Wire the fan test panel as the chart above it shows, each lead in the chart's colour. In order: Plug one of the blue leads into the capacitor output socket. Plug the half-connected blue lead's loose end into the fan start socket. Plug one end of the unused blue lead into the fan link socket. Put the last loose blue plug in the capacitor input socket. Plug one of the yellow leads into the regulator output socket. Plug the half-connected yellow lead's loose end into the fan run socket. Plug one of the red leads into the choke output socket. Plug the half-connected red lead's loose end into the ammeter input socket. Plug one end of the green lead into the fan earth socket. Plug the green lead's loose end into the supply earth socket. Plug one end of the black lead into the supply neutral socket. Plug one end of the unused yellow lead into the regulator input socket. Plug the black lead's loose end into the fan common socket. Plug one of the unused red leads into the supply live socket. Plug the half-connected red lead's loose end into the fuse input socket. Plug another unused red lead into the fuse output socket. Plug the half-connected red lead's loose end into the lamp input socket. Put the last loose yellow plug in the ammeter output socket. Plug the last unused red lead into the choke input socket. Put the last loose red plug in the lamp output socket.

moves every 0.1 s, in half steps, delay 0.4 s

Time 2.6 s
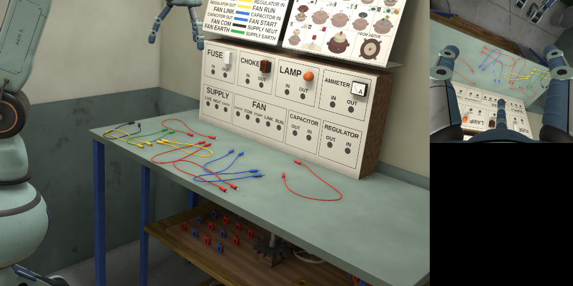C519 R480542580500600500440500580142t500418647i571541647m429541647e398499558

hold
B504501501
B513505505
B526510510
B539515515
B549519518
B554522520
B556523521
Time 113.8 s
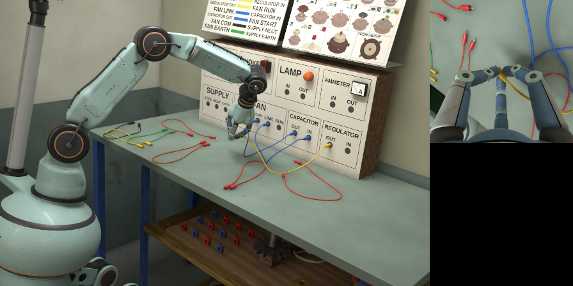C519 R525634660482589542554545429008t500488645i511505646m490505645e455551614

R548498520533572513500
R549500523533572513500m515496492
R551502528532572513500
R553506534530568512500i485497492
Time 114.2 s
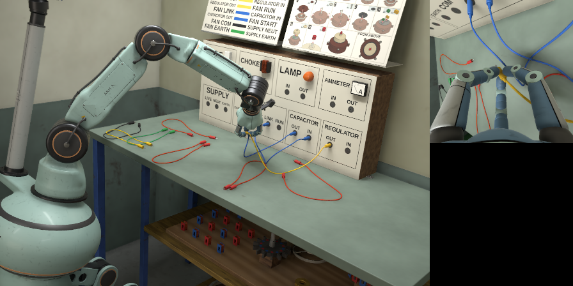C519 R536631664504574568506567426008t500488645i510505646m490505645e455549611

R551508537525560512500t500503498
R540508532516540508500
R526506525507520503500m514497493
R513504515504508502500t500503499
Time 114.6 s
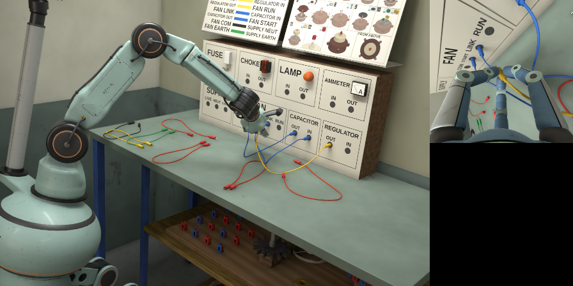C519 R549630669536558573465581453007t500488645i511505646m490505645e453548612

hold
hold
R499498502499500497500i484497492m515496492
hold
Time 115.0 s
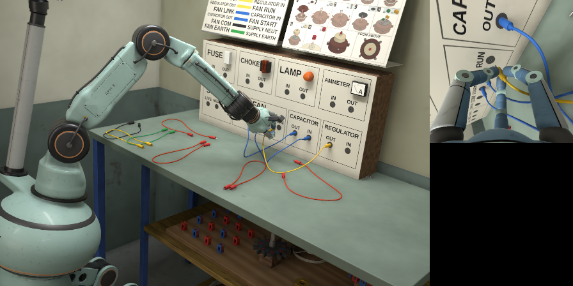C519 R558631675554552566449583477008t500487644i510505646m490505645e454550616

R500500500500500500500m515497492
Ri485497492m514497493
hold
Rt500502499
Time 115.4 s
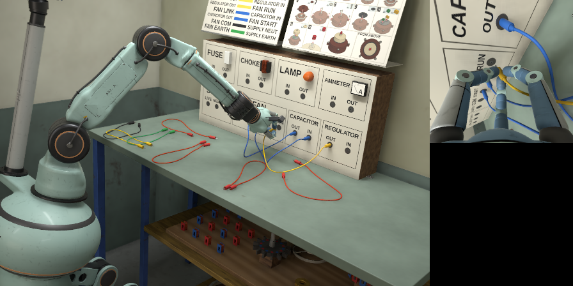C519 R559632676555551566449583479008t500487645i510505646m490506645e454551617

R506500505501502498500i484497492m515497492
R512500512504502497500
R512500512504502497500
R507500508i484498492
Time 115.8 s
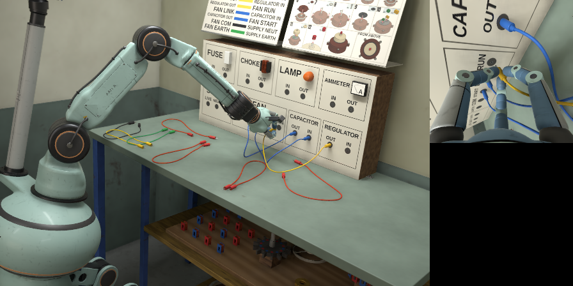C519 R559632676555551566449583479008t500487645i510505646m490506645e454551617

R503502508
R501502507
R504502506
R504500506
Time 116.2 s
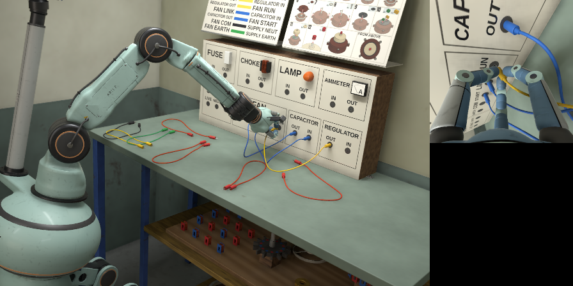C519 R561631678557549566450584481008t500487645i510505646m490506645e455552618

R507498508t500501500
R509498509
Rm515496492
Rt500503499i487493492m513495493
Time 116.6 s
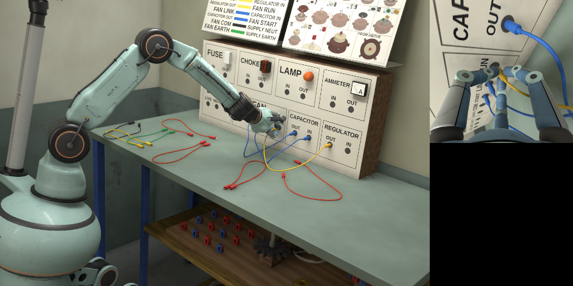C519 R561632679557549566450584481008t500488644i510506646m490506645e456553618

Rt500509496i492490495m508492496
Rm508492495
hold
Rt500510495i491492494m508493495
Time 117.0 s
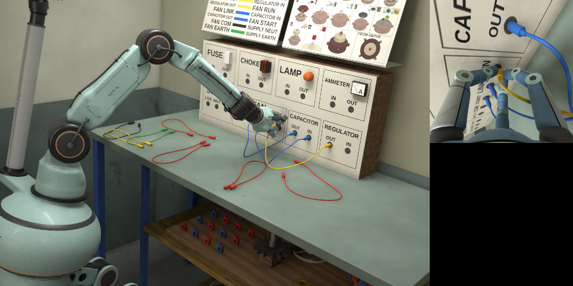C519 R562632680557549566450584481006t500485646i505508644m494507643e456553618

hold
R496502498
R492502494
R490500489
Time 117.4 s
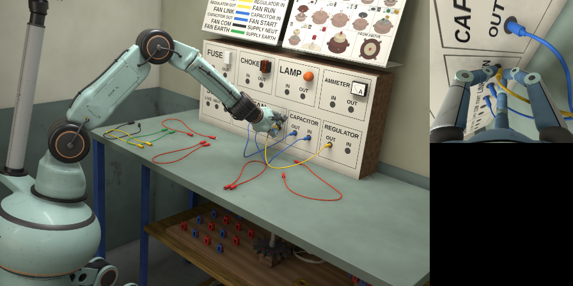C519 R562632680557549566450584481004t500485646i506506644m495505644e456553618

R488498488
R491500491
R495500496
hold
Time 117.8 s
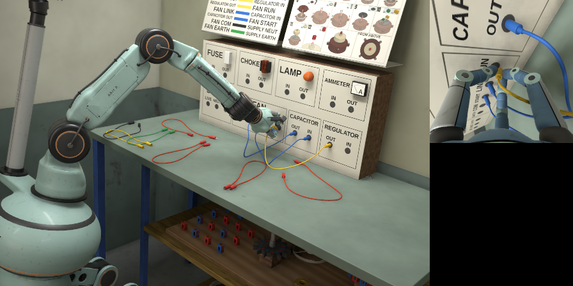C519 R561632679557549566450584481004t500485646i505506644m495505644e456553618

Rt500508496i494494495m506495496
Rt500507497i495494497m505496497
R500502500502500496500i495494497
R498504499504502491500
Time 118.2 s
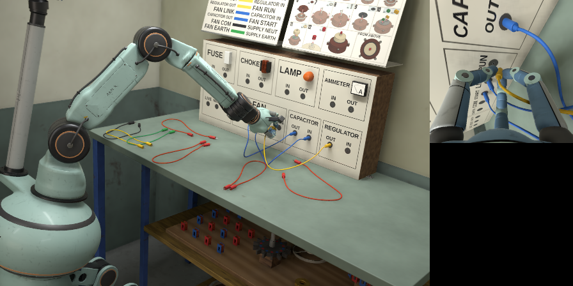C519 R560632678557549566450584481005t500485646i506506645m494505644e455551617

R497506501511504481500
R496508503519508469500
R497510501524510458500t500509496i494494495m506495496
R498508499526512450500t500510496i493493495m507494496
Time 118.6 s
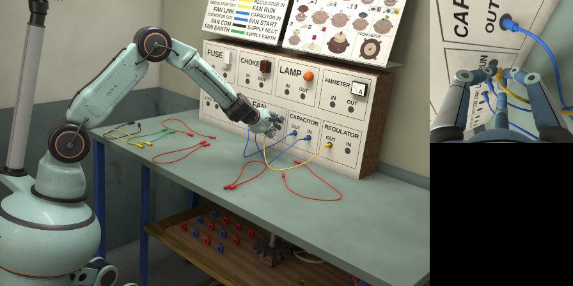C519 R560632678558547567451585482005t500484646i506506645m494505644e455551617

R498508495522514457500t500511495i491492494m508494495
R497508496516510470500i491492494m509493494
R498504499510504483500t500512495
R500502500i490492493
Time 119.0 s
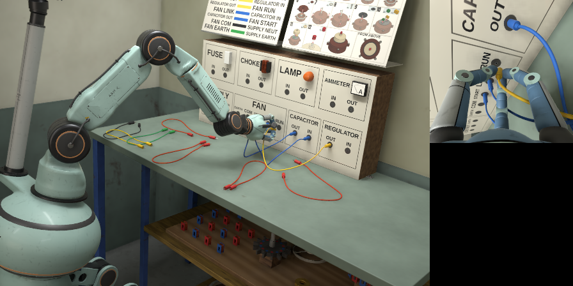C519 R559633678570522568473596497005t500484646i506506645m494505644e457554619

R500500500501500498500
hold
hold
R504498506
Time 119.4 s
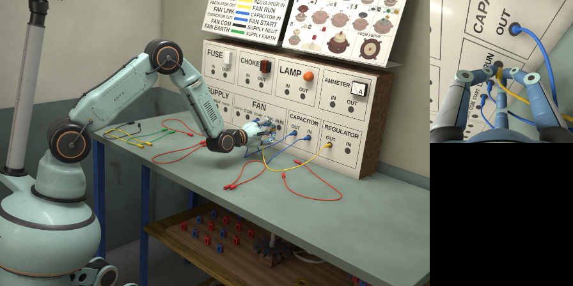C519 R559633677576501565492599508004t500485647i506506645m494504644e463561623

R508494511501502498500
R508496511t500509496i493493495m507495496
R507498510i494494496m506495496
R506500507
R504502506m506495496
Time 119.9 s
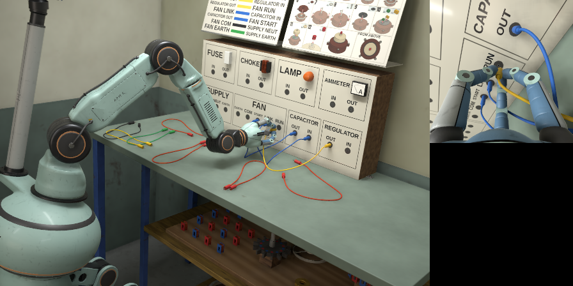C519 R559633678576501565493599508004t500485647i506506645m494504645e463562623

R504502506502500501500
R504500506
R506502505
R508504506t500510495i492492494m508494495
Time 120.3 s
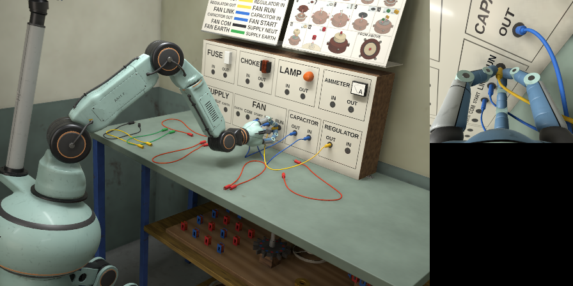C519 R561633680577500564494599508005t500485647i506506645m494505645e463563624

Rt500511494i491492493m509493494
R504502506t500512495i490491493m510493494
R503500504
hold
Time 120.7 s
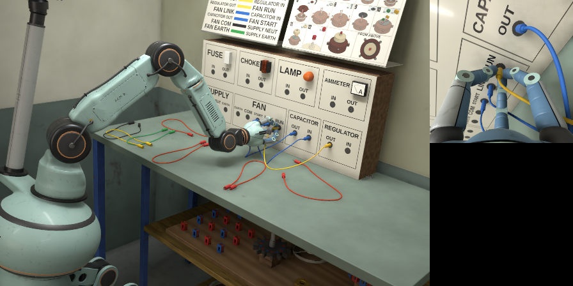C519 R561633681577500564493599509005t500485647i506506645m494505645e464563625

hold
R509502509t500514492i487489490m513491491
R515502516t500522487i478484481m521486482
R518500517t500525485i474482477m525484478
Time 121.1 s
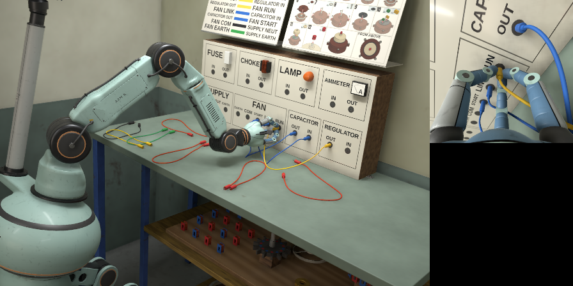C519 R562633681577499564493599509005t500485647i506506645m494505645e464564625

R520500518t500525485
R517502515
R516502514
R509502509
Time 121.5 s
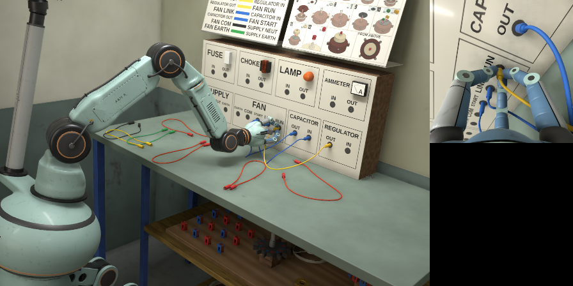C519 R563633682577499564493599509004t500486646i506506645m495505644e464565625

R504502502
R500502500
R501502498
hold
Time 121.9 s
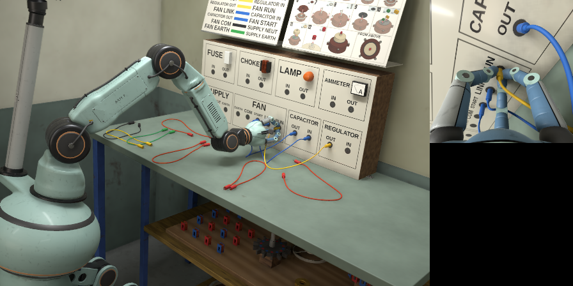C519 R563633683577499564494599509003t500486646i505506645m495504644e465565626

R500502500
hold
hold
hold
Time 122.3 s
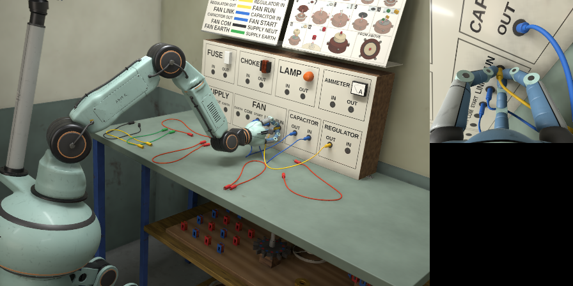C519 R563633683577499564493599509003t500486646i505506645m495504644e464565626

R499502497
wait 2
R500502500t500523487i477484480m523486481
R502502501t500513494i489491491m511493492
Rt500501499i504499500m496501500
Rt500495500i511504501m489505502
R497500496t500493500i515505502m485507503
R493498492498500499500t500494500i513505502m486507503
R482490483494498499500t500497500i505502501m489505501
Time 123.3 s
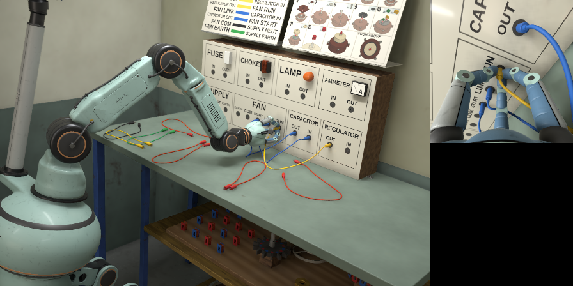C519 R563633682577499564493599509004t500485646i506506645m495504644e464565625

R471482473484496497500t500500501
R457474464464488488500t500501500i498500500
R447472466442476477500i499500500m502499500
R446476475432468470500m505498500
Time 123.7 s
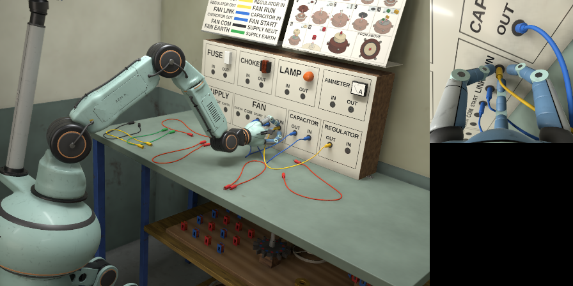C519 R562633682577500564493599508026t500479646i518510646m482510647e464564625

R447484486434464467500m505498500
R448488498434460462500
R454490505437456460500m502499500
R458494509443454458500
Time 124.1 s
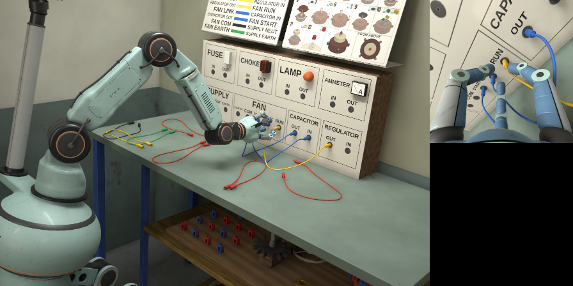C519 R553629675571510570503598482030t500479647i519511647m476513647e457554619

R461496513446452455500t500501500i499499500
R462496515449452454500t500506498i492495497m508496497
R465496519451450455500t500503500i497498500m503499500
R467498520453448454500t500507497i491495495m510494495
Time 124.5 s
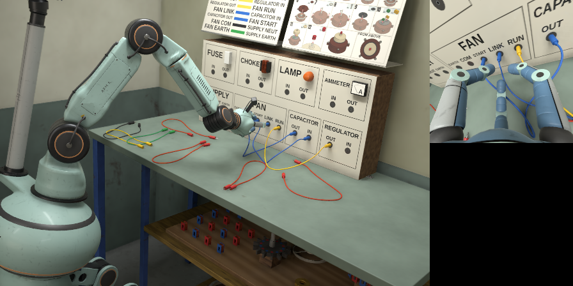C519 R542626674555529578539574445027t500479646i519511647m481511647e448545614

R469500519456446453500t500498501i501501501m499501501
R470498521458444454500t500498501
R471498524459442452500
R472502522462440454500i502501501
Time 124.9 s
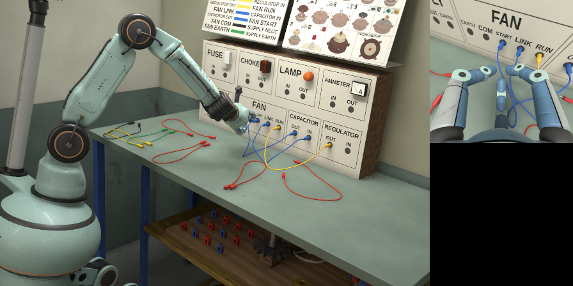C519 R533626677538545581578531446017t500483645i514508645m486508646e443542613

R472502522464438454500
R473502525464436454500
R475502526467436458500
R475502526469436459500
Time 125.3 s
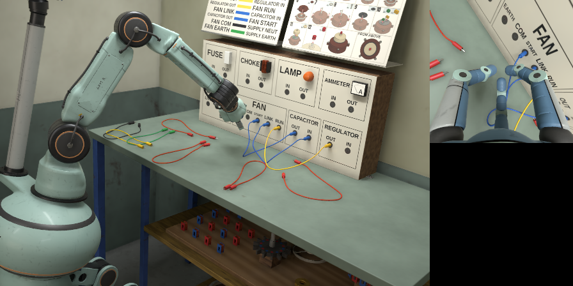C519 R526626682524559577597485481018t500482646i514508646m486509646e441541614

R474502528469434459500
R474502528469432461500
R476504528469432463500
R477506529470430464500
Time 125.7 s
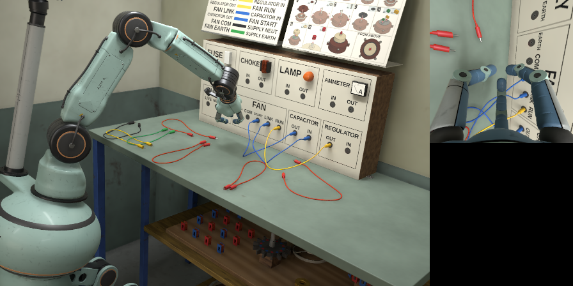C519 R520627687512573568583455533019t500482646i515509646m485509646e440542616

R475506530470428466500
R474506532469430468500
R475508535468428470500
R476512537467428471500
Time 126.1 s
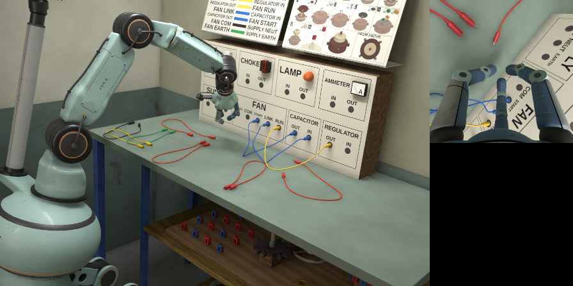C519 R514628692504585553539450577019t500482646i515509646m485509646e440543620

R475514539464428472500
R474518541464428474500
R477522540463430476500
R482532538461436480500
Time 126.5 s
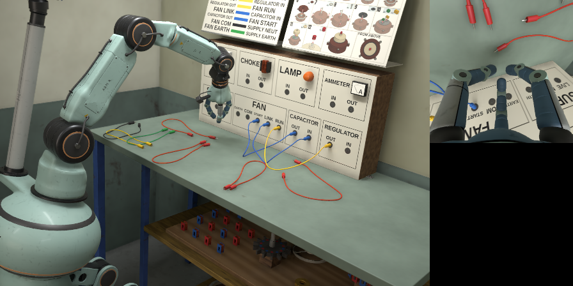C519 R509629699503594534480467592019t500482646i515509646m485509646e441546627

R487542533461444484500
R494542517469462490500
R499532502483482494500
R500518496492492498500
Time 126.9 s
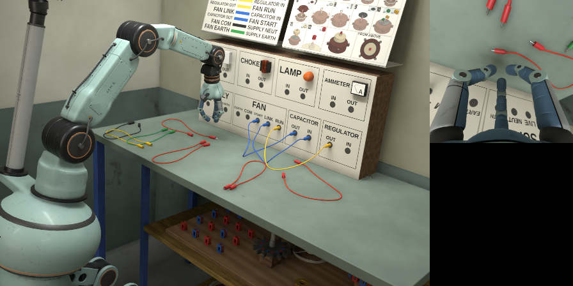C519 R504633707510599510430499572019t500482646i515509646m485509646e441552637

hold
hold
hold
R506510483
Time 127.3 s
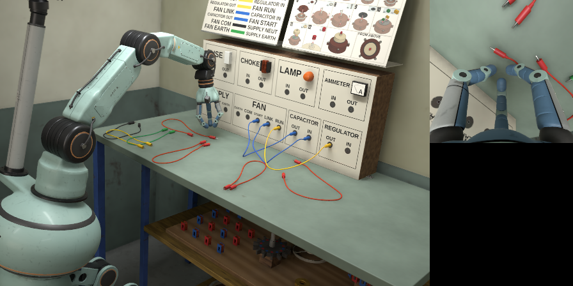C519 R503641710517598492413519546019t500482646i515509646m485509646e442560647

R511520468
R510522469501502498500
R506520483
R502518492
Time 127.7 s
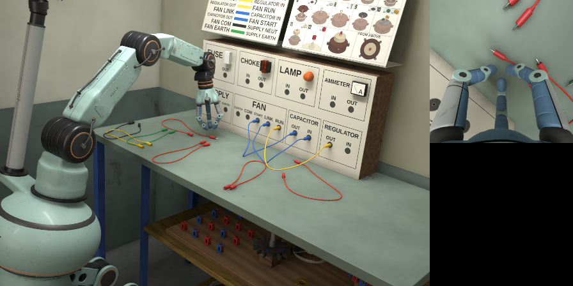C519 R503642710517598491413520545019t500482646i515509646m485509646e442560647

R501514498
R500510500
R500508500
R500504500
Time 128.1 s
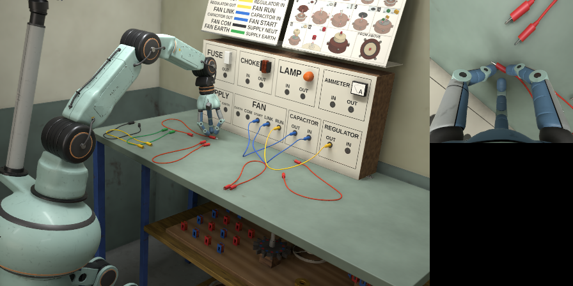C519 R504646705518598491413520545019t500482646i515509646m485509646e442558644

hold
hold
R503502499
hold
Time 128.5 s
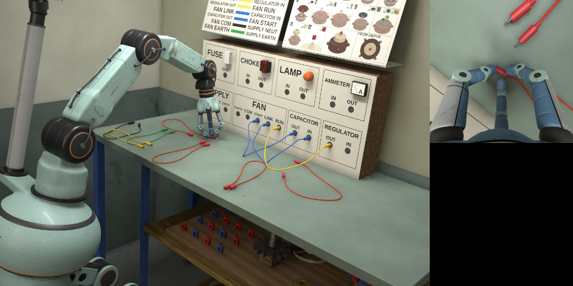C519 R504649704518598491413520545019t500482646i515509646m485509646e443559645

R503504499t500500501
R503504499
R503504499
R503504499t500501500
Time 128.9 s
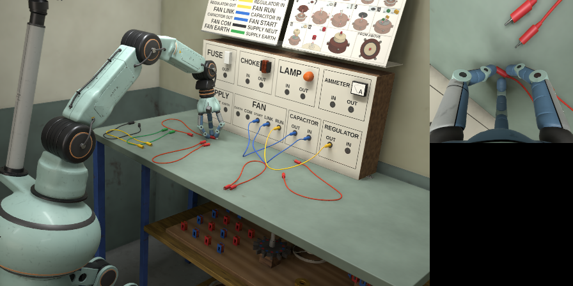C519 R505649704518598491413520545019t500482646i515509646m485509646e443559645

hold
R501504498
hold
Rm499500501
